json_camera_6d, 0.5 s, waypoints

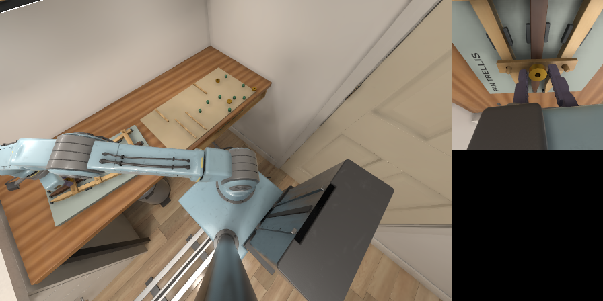R -665 113 622, 0 44 90, 75 59 -29, 31. Base. Camera 1546, 0 -44 -90
{"arm": {"position": [-0.665, 0.113, 0.622], "rotation": [0.657, -0.674, 0.337, 0.754, 0.591, -0.289], "gripper": 0.031}, "base": [0.000, 0.000, 0.000]}

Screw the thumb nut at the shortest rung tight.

{"arm": {"position": [-0.668, 0.128, 0.616], "rotation": [-0.345, -0.843, 0.412, 0.939, -0.309, 0.154], "gripper": 0.031}, "base": [0.000, 0.000, 0.000]}
